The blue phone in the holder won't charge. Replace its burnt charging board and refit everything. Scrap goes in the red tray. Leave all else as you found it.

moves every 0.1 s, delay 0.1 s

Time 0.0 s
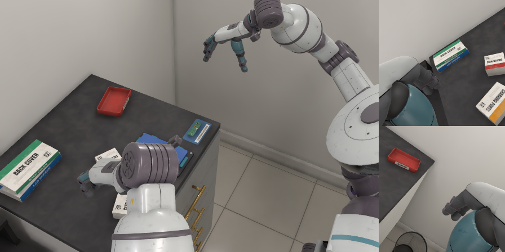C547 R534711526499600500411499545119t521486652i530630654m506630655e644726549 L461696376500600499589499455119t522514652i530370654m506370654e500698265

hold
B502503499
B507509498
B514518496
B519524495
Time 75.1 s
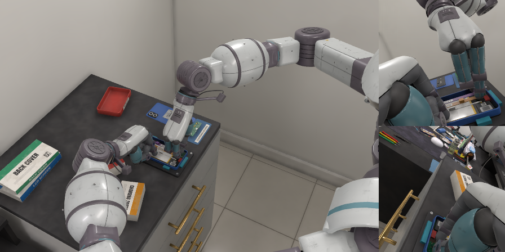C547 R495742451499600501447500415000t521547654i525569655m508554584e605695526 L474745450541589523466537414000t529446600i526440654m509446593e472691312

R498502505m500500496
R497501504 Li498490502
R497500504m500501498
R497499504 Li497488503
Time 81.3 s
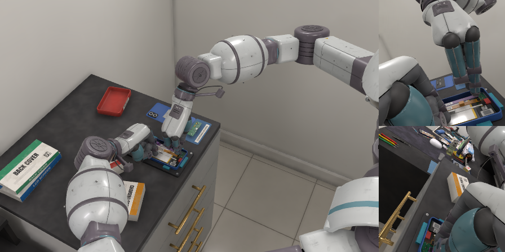C547 R494738452499600501447500415000t521550654i525567656m508556579e604693526 L475745451541589522466537414000t529445600i527447651m509446593e472691313

R499501507
R501499512
R502499515
R501500517
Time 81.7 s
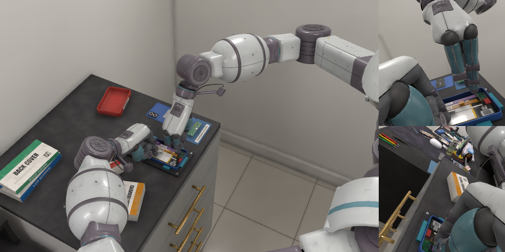C547 R495737454499600501447500415000t521550654i525567656m508556579e607692527 L475745451541589522466537414000t529445600i527447651m509446593e472691313

R496500524500501499500
R490501531
R485502536499501500500
R482503540499502500500e501495502
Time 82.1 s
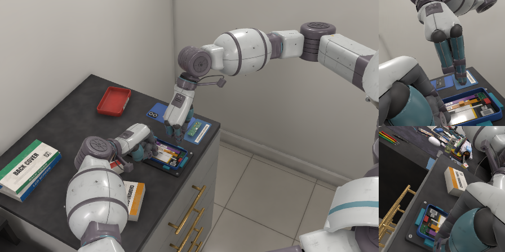C547 R494736465499600500446500416000t521550654i525567656m508556579e609691528 L475745451541589522466537414000t529445600i527447651m509446593e472691313

R482503542 Li500505498
R482502542500502500500t501510497
R481503542t501512496i501487496
R480504541500501500500t502513496i502486495
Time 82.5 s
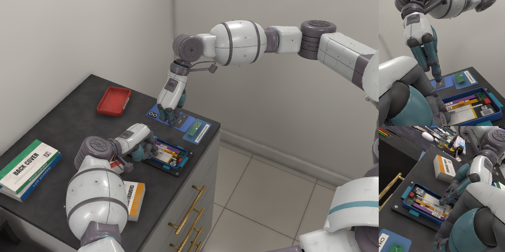C547 R488736482499600499444499417000t521550654i525567656m508556579e608690528 L475745451541589522466537414000t529446600i527447651m509446593e472691313

R478508535500501500500t502514495i503485495 Li500505497
R475512528t502516494i503483494e482500495 Li500504498
R472515521t502518494i503482493e478501493
R471516516i502481493e476503491
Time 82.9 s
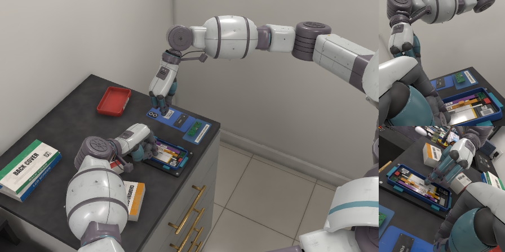C547 R479738496498600498443498418000t521550653i525567656m508556579e600690526 L475745451541589522466537414000t529446600i527447651m509446593e472691313

R475516512
R481513510t502518493 Li500503498
R489511506
R494509503t502516494i503483494
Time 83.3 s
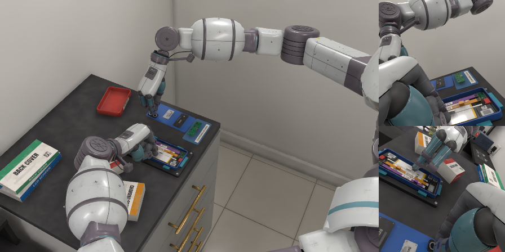C547 R471742500499600498443498418000t521550654i525567656m508556579e593692523 L475745451541589522466537414000t529446600i527447651m509446593e472691313

R497508501t502510497i502488496
R497508501t502509498i502490497 Li500504498
Rt502509497
Li500505498
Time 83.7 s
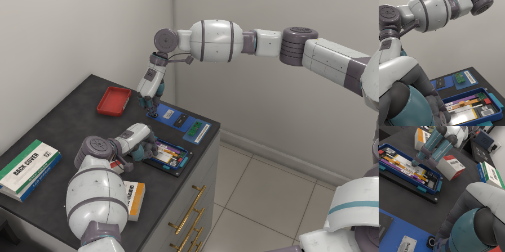C547 R470745501498600499443498418000t521549654i525567656m508556579e593692522 L475745451541589522466537414000t529445600i527447650m509446593e472691313

Li501506498
Li501507497
hold
hold
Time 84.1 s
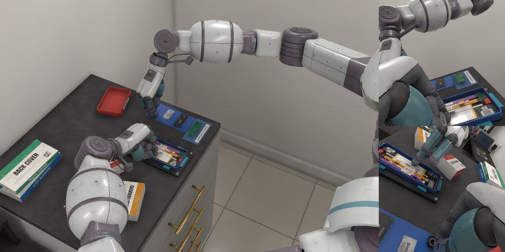C547 R470745501498600499443498418000t521550653i525567656m508556579e593693522 L475745451541589522466537414000t529445600i527448651m509446593e472691313

R497504502
Li501506497
R496504501
hold
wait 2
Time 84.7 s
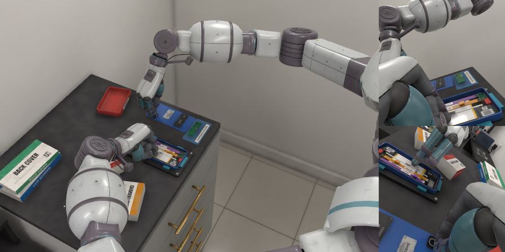C547 R470745501498600499443498418000t521550653i525567656m508556579e593693522 L475745451541589522466537414000t529445600i527448651m509446593e472691313

Rt501508498i501492497m500499501
Rt501501499i500498499m500499506
Rt501495499i499506499m500500507
Rt501493499i499507499m500498510
Rt500492500i499508499m500499509
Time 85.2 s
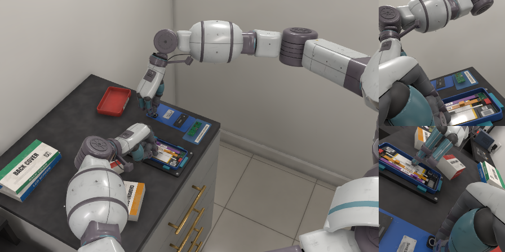C547 R470745501498600499443498418000t522547653i525569655m508555585e593693522 L475745451541589522466537414000t529445600i527448651m509446593e472691313

Ri499504500
Rt500498500
hold
Rt500501500
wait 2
R497501502
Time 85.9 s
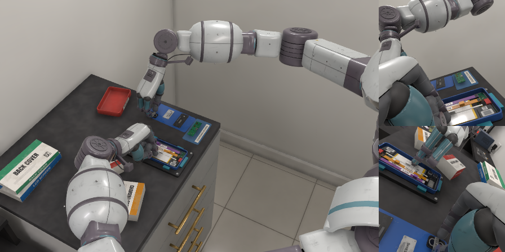C547 R470745501498600499443498418002t521542653i524575655m508554592e593693522 L475745451541589522466537414000t529445600i527448651m509446593e472691313

R496498502
R493495503
R490494505
hold
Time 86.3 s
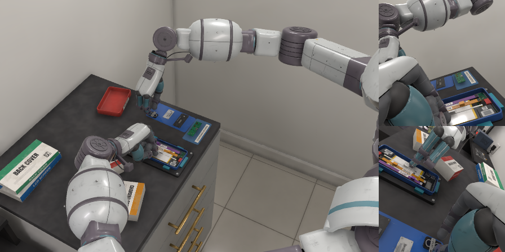C547 R468742502498600499443498418002t521542653i524575655m508554592e591691522 L475745451541589522466537414000t529445600i527448651m509446593e472691313

R495502502 Li501507497
hold
R497503502
R497501502
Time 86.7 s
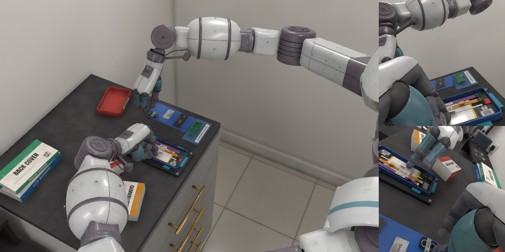C547 R468741502498600499443498418002t521542653i524575655m508554592e591691522 L475745451541589522466537414000t529446600i527447651m509446593e472691313

R497490502 Li501506497
R497479502
R496475502e499485505 Li501505497
R497479502
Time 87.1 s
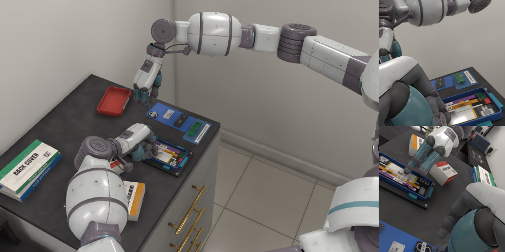C547 R468734502498600499443498418002t521542653i524575655m508554592e591689523 L475745451541589522466537414000t529446600i527448651m509446593e472691313

R497489502
R496499501
hold
Li501506497
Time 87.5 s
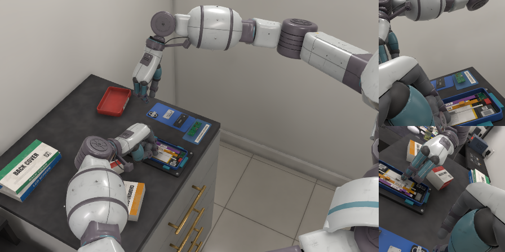C547 R468729502498600499443498418002t521542653i524575655m508554592e590686524 L475745451541589522466537414000t529445600i527447650m509446593e472691313

hold
Rt500494502i499508502 Li501507497
Rt500477503i498526503
Rt500460502i498540501 Li501508496
Rt500455498i499542497
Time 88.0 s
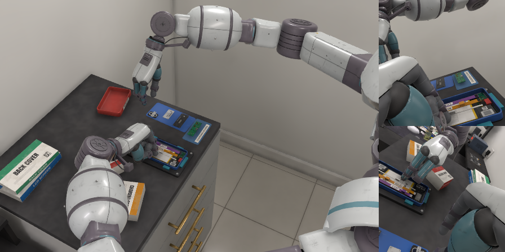C547 R468729502498600499443498418036t521520656i522600658m508554593e590686524 L475745451540589522466537413000t529445600i528448650m509446593e472691313

Rt500466496i500529495 Li501509496
Li497507497
Li498508496
L500525500i500509495
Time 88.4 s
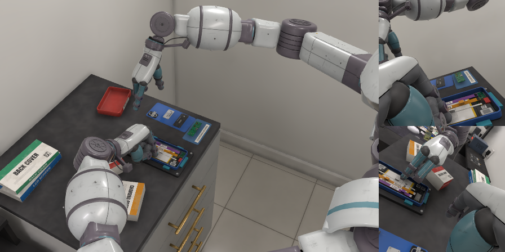C547 R468729501498600499443498418083t521488652i522629653m508554593e590686524 L475745450541589522466537413000t529447600i529447651m509446593e472691313

R497505501500502499500t500504501i500498500 L500522501i501509495
R499506493500512500500t500509501i500495501 L499510500i501508496e500498499
R502507482499522501500t500511501i499493501 L500496497500500500500i500505497e499493494
R505505476499528501500t500511500i499491501 L510486491506498498500i500504498e504501478
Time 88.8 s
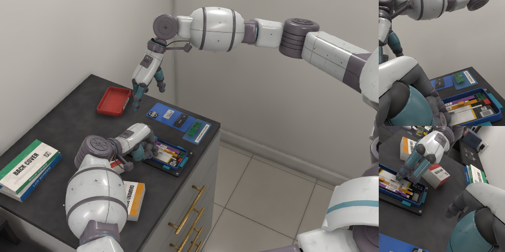C547 R468731498498600499429498429073t521495653i521624654m508554593e596686526 L475744451541589521466536413000t529446600i528451649m509446593e471689312

R507504472499530502500t500510500i500490501 L520481486511497495500i498498501e509512466
R508503471500530502500t500511500i500489500 L517497486509497496500i498492504e510517475
R508506472500529502500t500510499i500489500e516510502 L508517493i498492504e508518490
R506507474499529502500t500510495i500490499e510521496 L502523500502500499500i499495502e506515500
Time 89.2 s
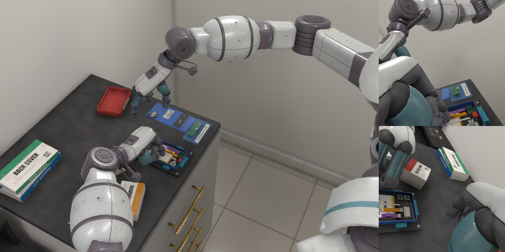C547 R471731486496600501406497467053t521509653i521610654m508554593e605687528 L481742446543584532471547417000t529446600i526442653m509446593e475695302

R506511474499530501500t502511488i501490493e503522494 L501523503i500499500e504512503
R505507473500531501500t503511483i502490487 L502518502500500499500
R506507472500531501500i503491483 L503522500
R505508473500531501500t501506492i503491488 L503523501i499498501
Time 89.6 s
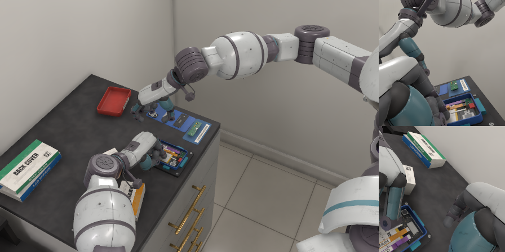C547 R474734475495600502401495513032t524523637i523595641m508554593e603695525 L481746447544583534472549418000t529446600i526440654m509446593e476698303

R504509475500530501500t500507497i502491494 Li499500500
R503508478500528501500t500510498i501490498e472518483 Li500501500
R503507481501525500500i501490500e471514483 Li499500500
R501505488501515499500i501495500 Li500501500
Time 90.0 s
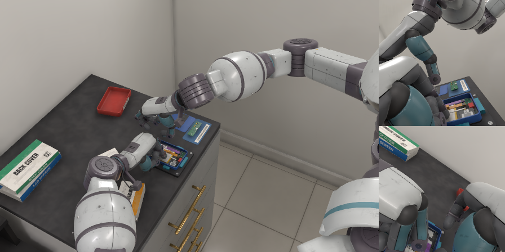C547 R476736464493600504415492553016t524532633i526583635m508554593e593703518 L481746446545582535472550418000t529446600i525439654m509446593e476699302

Rt500504500i501495500 Li500502499
Rt500506500i500496500
R498502503500500499500t500498499i500497499 Li501504499
Rt500497500i500499500 Li501506498
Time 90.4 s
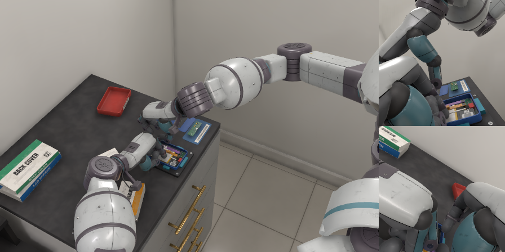C547 R477736463494600505418493556009t524537633i526578635m508554593e591704517 L481745447545582535472550418000t529445600i526439654m509446593e476699302

Rt499500500 Li500504499
Rt500503500
R498502503t500504500 L504523503
Rt500502499i500496499
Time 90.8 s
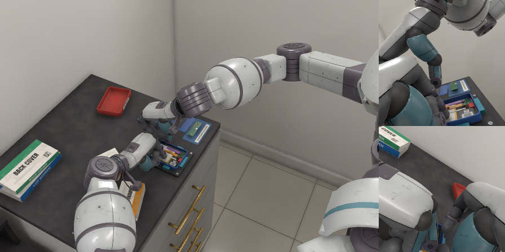C547 R477736463494600505418493556009t524537633i526578635m508554593e591704517 L481746446545582535472550418000t529445600i526439654m509446593e476699302

Rt500500501i500499500
Rt500500499i500499500
Rt500501500i500501500
Ri500501500
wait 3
Li501504499
R499502503
Li501505498
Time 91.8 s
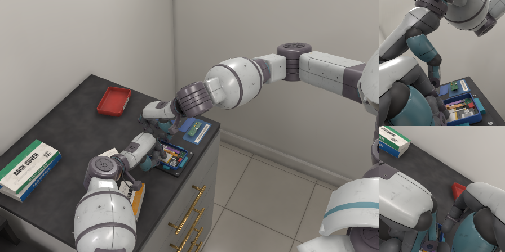C547 R477736463494600505418493556007t524539633i526577635m508554593e591704517 L481746446545582535472550418000t529445600i526439654m509446593e476699302

hold
Li500506498
Li500505498
R498503502 Li500506498
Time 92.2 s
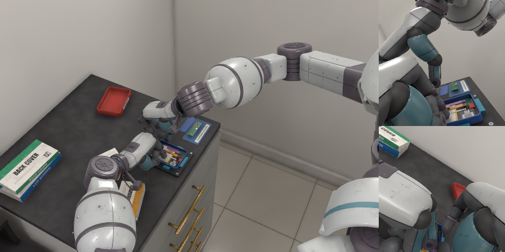C547 R477736463494600505418493556007t524539633i526577635m508554593e591704517 L481746446545582535472550418000t529445600i526439654m509446593e476699302

R498509502
R498517502 Li500505498
R498521502 Li501506498
R498519502 Li501505498
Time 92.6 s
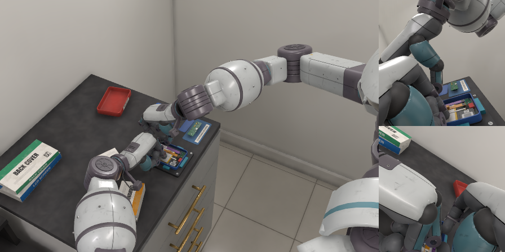C547 R477741463495600505418493556007t524539633i526577635m508554593e592706516 L481746447545582535472550418000t529446600i526440654m509446593e476699302

R498512502
hold
Li500505498
hold
R498503502
R498506502
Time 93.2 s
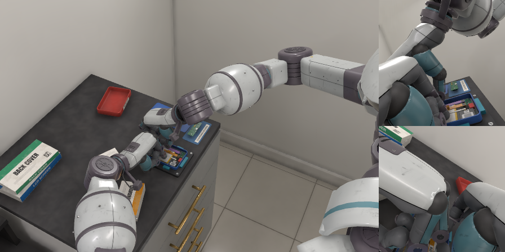C547 R477744463494600505418493556007t524539633i526577635m508554593e593707516 L481746447545582535472550418000t529446600i526440653m509446593e476699303

R498509502
R498510502
R498509502 Li500504498
R498507502
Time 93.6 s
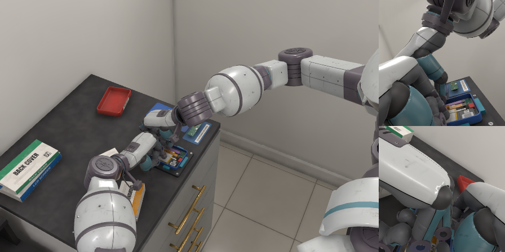C547 R477746463494600505418493556007t524539633i526577635m508554593e593709516 L481746447545582535472550418000t529446600i526440653m509446593e476699303

hold
Li500503498
Li500502499
Rt500501500i500499500
Rt500504500i500495500 Li500501499
Li500501499
Rt500504500i501495500 Li500500499
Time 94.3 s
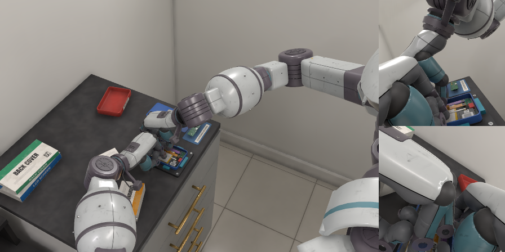C547 R477747463494600505418493556003t524541633i527574635m508554593e594709516 L481746447545582535472550418000t529446600i526440654m509446593e476699303

Rt500503500i501495500 Li499500499
Ri501495500 Li499499500
Rt500503501i500501500
Rt500503500 Li499498500
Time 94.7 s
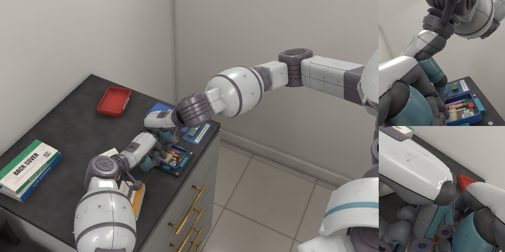C547 R477747463494600505418493556000t524544633i527570636m508554593e594709516 L481746447545582535472550418000t529446600i526440654m509446593e476699302

Rt500500501 Li499498500
Rt501501499i501494498m500500499 Li499497500
Rm500500498
Rt500502499m500500497 Li499497500
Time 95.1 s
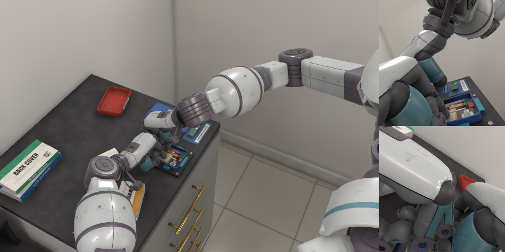C547 R477747463494600505418493556000t524546633i528571636m508554592e594709516 L481746446545582535472550418000t529446600i526439654m509446593e476699302

Li499496500
Rt500504498m500500498
Rm500500498 Li499496501
R498503501t501504498i501494497 Li499495501
R498501501t501505498
R498498501t501506497i501492496m500500499e498495502
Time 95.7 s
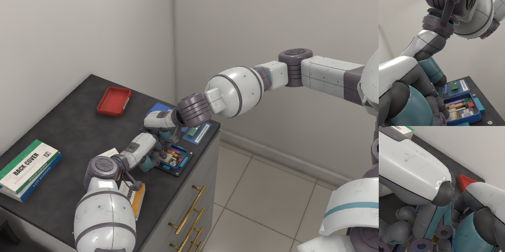C547 R477747463494600505418493556000t524546633i528570636m509554588e593709516 L481746446545582535472550418000t529446600i526439654m509446593e476699302

R498495501t501507497 Li498495501
R498493502i501491495m500500498
R498493502t501508496 Li498494501
R498493503t502509496i502490495m500500497
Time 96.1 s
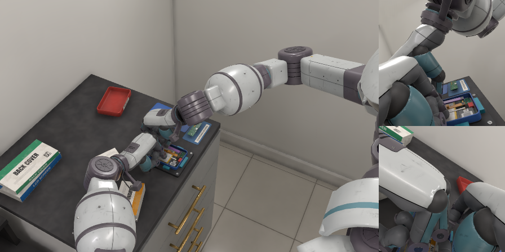C547 R477743463494600505418493556000t524545633i527570636m509554586e593707516 L481746446545582535472550418000t529446600i525438654m509446593e476699302

R498496502t502510495m500500496
Ri502489494
Rm500500497 Li498494501
R498503503m500501497 L504522504
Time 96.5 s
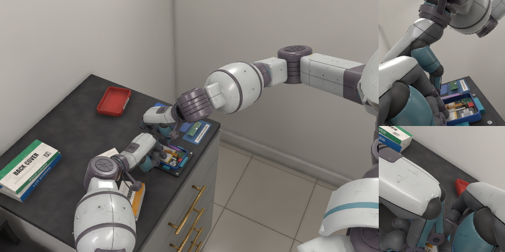C547 R477741463494600505418493556000t524545633i527570636m509554582e592706516 L481746446545582535472550418000t529446600i525438654m509446593e476699302

Li498493501
Li498493501
R497503506t501509496i502491495m500501498 Li498493501
R494503513t501508496i501492495 Li498493501
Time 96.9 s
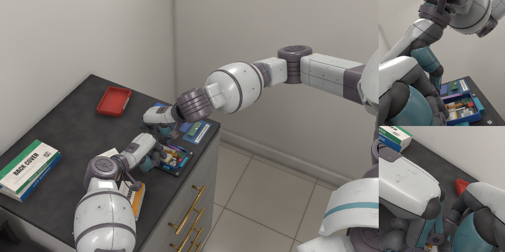C547 R477742463494600505418493556000t524545633i527570636m509555580e592706516 L481746446545582535472550418000t529446600i525438654m509446593e476699302

R491502521t501507497i501493496 Li498493501
R488502529t501506497 Li498493501
R486503535i501494497e507491507 Li498493501
R486504536t501505497
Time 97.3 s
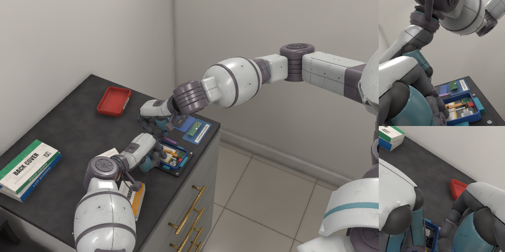C547 R472742474495600505418493556000t524545633i527570636m509556578e595704519 L481746446545582535472550418000t529446600i525438654m509446593e476699302

R488509529t501506497
R493518517
R497521508i501493497 Li498492501
R498517504i501494497
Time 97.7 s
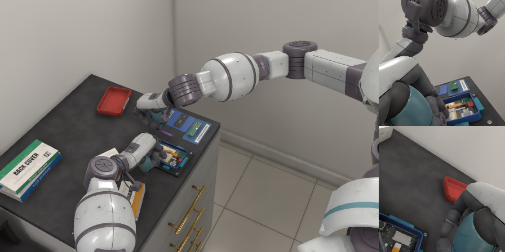C547 R470747482495600504418493556000t524545633i527570636m509556578e597705519 L481746446545582535472550418000t529446600i525438654m509446593e476699302

R498513503t501505497i501495497
R498511502t501505498
R498508502
R498505502
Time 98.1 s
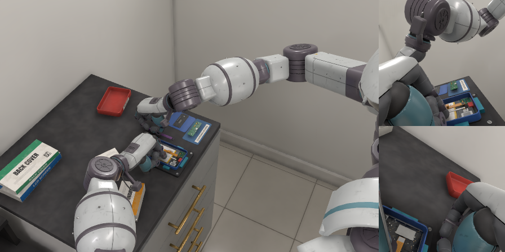C547 R470750482495600505418493556000t524545633i527570636m509556578e597706518 L481746446545582535472550418000t529446600i525438654m509446593e476699302

Li498492501
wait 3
Rt501503499i501496498 Li498492501
Rt500501499i500498499 Li498492501
Rt500499500i500501500 Li498491501
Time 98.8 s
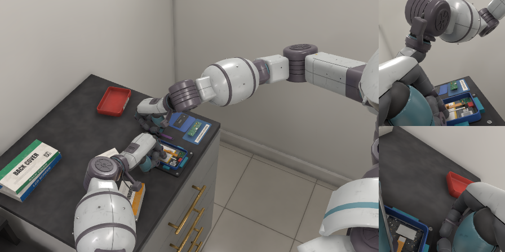C547 R470750482494600505418493556000t524545633i527570636m509556578e597706518 L481746446545582535472550418000t529446600i525438654m509446593e476699302

hold
Rt500499500i500502500
Rt500498500
Rt500497500i499504500m500499504
Rt500494500i499506499m500499507
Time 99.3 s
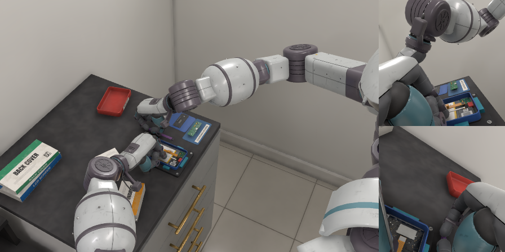C547 R470750482494600505418493556000t524543633i527572636m509556578e597706518 L481746446545582535472550418000t529446600i525437654m509446593e476699302

Rt500496500m500500507
Rm500500508
Rm500500507
Rm500499506
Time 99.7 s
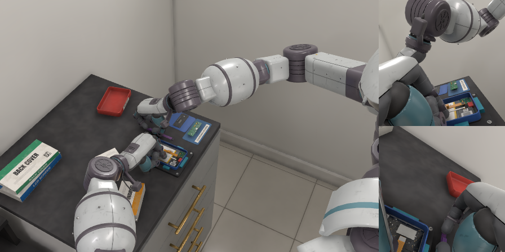C547 R470750482494600505418493556007t524539633i526577635m509555587e597706518 L481746446545582535472550418000t529446600i525437654m509446593e476699302

Rm500500502
Rm500500502
Rm500500501
R499501503t500502500i500499500 L504521505
R500489504500499500500t501502499i501498499e501491505 L504513505
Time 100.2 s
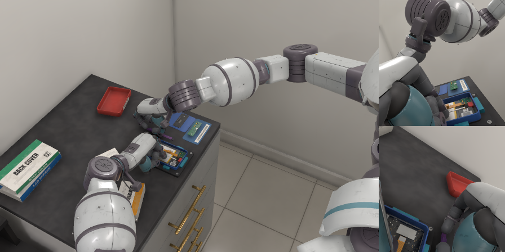C547 R470750482494600505418493556007t524539633i526577635m509555593e597706518 L481746446545582535472550418000t529446600i525437654m509446593e476699302

R503476506500496500500t500501500i500499500e504484509 L504502505
R512478511500487499500t500501500i500498500 L500488507497501501500
R522489513499477499500t501505498i501495498m500500497 L494476509496501502500i498489502
R525496506499472500500t500500501i500500501m500500501 L483478512493502504500i499498500e488472521
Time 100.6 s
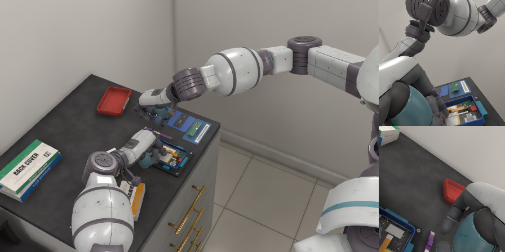C547 R473742485495600505411493544004t524541633i527575635m509555593e601701522 L481742448545584532471547417000t529445600i525435655m509446593e475697303

R521499494499470500500t500499501i500501501m500500501 L474491515490503505500i501504499e487473533
R514503486499469500500 L477509511492502504500i501504499e493488528
R510505482499469499500 L488523505i500503499e499503515
R510502481499470499500 L497524501
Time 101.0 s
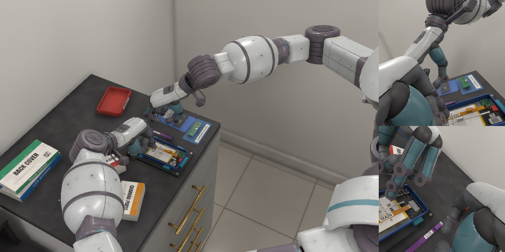C547 R481742481493600502400493495004t524541633i527575635m509555593e616693529 L471743452540589521466536413000t529445600i526439654m509446593e471688315

R512501480499470500500 L501520499
R513502480499469500500 L502517499
R511503480499469499500 L503523499i500501500
R506504476498470498500 L503524499
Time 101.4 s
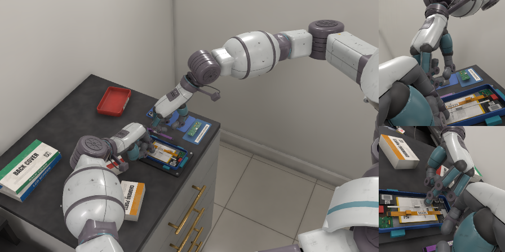C547 R487741471493600499413494451004t524541633i527575635m509555593e616690530 L471745452540589523466538414000t529445600i526439654m509446593e472691315

R501505470498470498500
R496505465499474499500e471505492 Li500503499
R493505465499479499500 L503524501497501500500i501504499
R494507477499487499500
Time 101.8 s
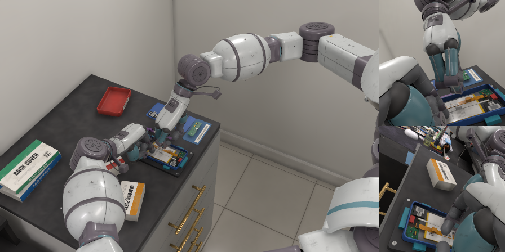C547 R487742458495600496435494424004t524540633i527575635m509555593e609692528 L471745452540588524466538414000t529445600i525438654m509446593e472692314

R496509491500495499500 Li501505499
R497507500 L504524501i500504499
Li500505498
hold
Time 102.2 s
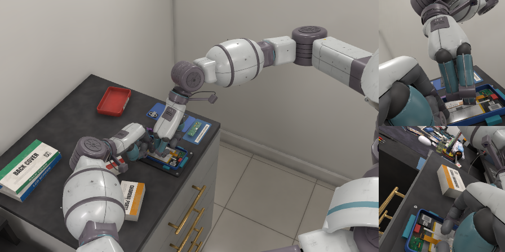C547 R486744454496600496442494419004t524540633i527575635m509555593e603694526 L471745452540588523466538414000t529445600i526439654m509446593e472692315

Li501505498
Li501506498
hold
R498501502
